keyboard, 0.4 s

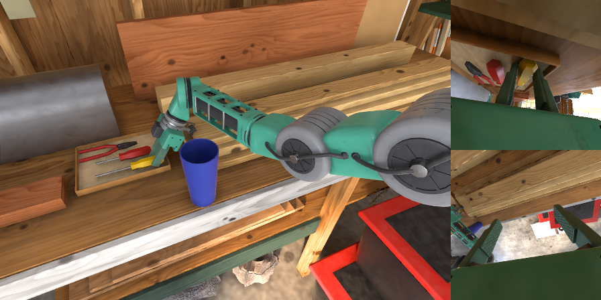R 436 95 780, -14 99 7, 94 11 34, 104. L -216 544 553, -50 84 -22, 39 0 -92, 29. Camera 1649, 0 67 74, 100 0 0

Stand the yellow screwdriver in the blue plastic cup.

L> d1 r46 i1 q1 j1 x29
